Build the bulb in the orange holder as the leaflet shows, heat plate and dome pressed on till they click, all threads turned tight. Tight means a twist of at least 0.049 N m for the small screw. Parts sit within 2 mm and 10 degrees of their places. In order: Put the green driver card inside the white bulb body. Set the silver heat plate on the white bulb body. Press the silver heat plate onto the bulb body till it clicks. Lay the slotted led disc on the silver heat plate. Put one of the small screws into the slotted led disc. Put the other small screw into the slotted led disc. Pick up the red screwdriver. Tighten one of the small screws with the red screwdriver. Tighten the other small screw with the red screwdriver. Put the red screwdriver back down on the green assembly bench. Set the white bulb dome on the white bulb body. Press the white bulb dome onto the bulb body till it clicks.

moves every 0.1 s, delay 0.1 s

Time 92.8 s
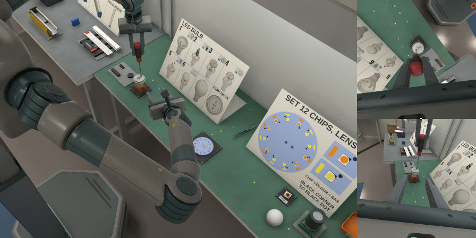C552 R475763486466541585593500537052e496709347 L454762541500600501401500484029e381683583

L497503501500490500500
L497501501499490500500
L498499500
L498496500
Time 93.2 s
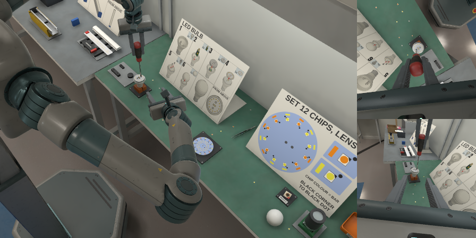C552 R475763486466541585593500537052e496709347 L454762541500600501403500476029e381684583

L498494500
L498491500
L498491500
hold
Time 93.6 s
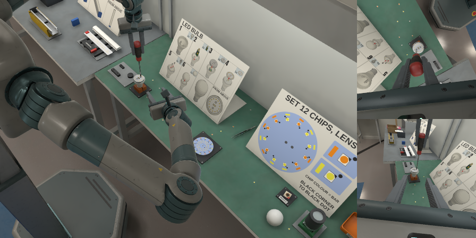C552 R475763486466541585593500537052e496709347 L454761541500600500403500474029e381683583

hold
L499498500
hold
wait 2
L498499500500478500500
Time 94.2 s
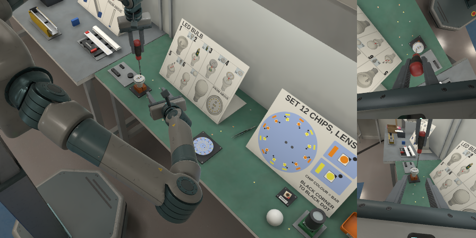C552 R475763486466541585593500537052e496709347 L454759541500600500403500474029e381682583

L498499499500457500500
L497500499500441500500
L497500498500437500500e502500499
L496499498500435500500
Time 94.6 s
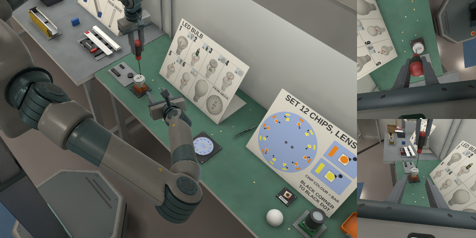C552 R475763486466541585593500537052e496709347 L454759541499600500421500439029e381683583

L496499498500435500500
L495499497500435500500
L495499497500435500500
L495499497500435500500
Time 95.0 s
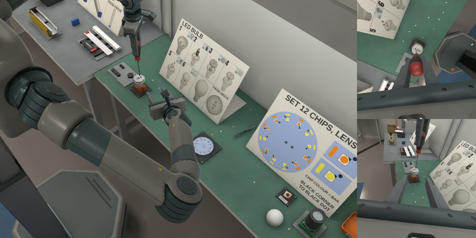C552 R475763486466541585593500537052e496709347 L453759540499600500487499401029e380683583

L495499497500435500500e499499501
L495499497500435500500
L495499497500435500500
L495499497500435500500
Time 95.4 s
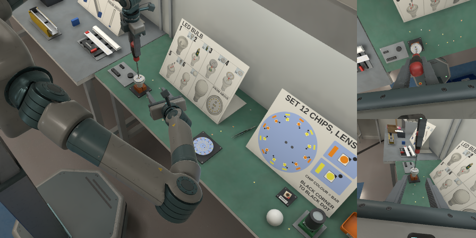C552 R475763486466541585593500537052e496709347 L452759539500600499561499421029e379683584

L495499497500435500500
L496499497500435500500
L496499498500435500500
L497499499500435500500e502498499
